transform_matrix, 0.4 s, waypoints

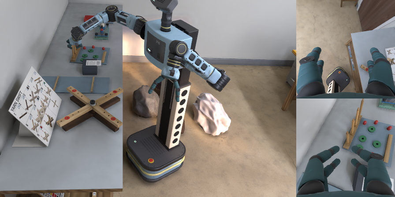R 427 -603 193, -8 -65 -75, -98 18 -5, 27, tips 19 -22 131, 19 22 131, -19 22 131, -19 -22 131. L 402 470 436, 42 24 -88, 73 -67 16, 112, tips 19 66 131, 19 -66 131, -19 -66 131, -19 66 131. Base. Camera 1076 1237 1196, -48 -63 -61, -83 56 7
right matrix: -0.168 -0.982 -0.081 0.427 -0.734 0.180 -0.655 -0.603 0.658 -0.050 -0.752 0.193; gripper: 0.027; thumb: 0.019 -0.022 0.131; index: 0.019 0.022 0.131; middle: -0.019 0.022 0.131; ring: -0.019 -0.022 0.131
left matrix: 0.544 0.728 0.416 0.402 0.706 -0.665 0.241 0.470 0.452 0.163 -0.877 0.436; gripper: 0.112; thumb: 0.019 0.066 0.131; index: 0.019 -0.066 0.131; middle: -0.019 -0.066 0.131; ring: -0.019 0.066 0.131
base: 0.000 0.000 0.000

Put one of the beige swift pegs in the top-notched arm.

right matrix: -0.047 -0.998 -0.048 0.404 -0.649 0.067 -0.758 -0.709 0.760 -0.005 -0.650 0.188; gripper: 0.028
left matrix: 0.544 0.729 0.415 0.402 0.707 -0.665 0.241 0.469 0.452 0.163 -0.877 0.436
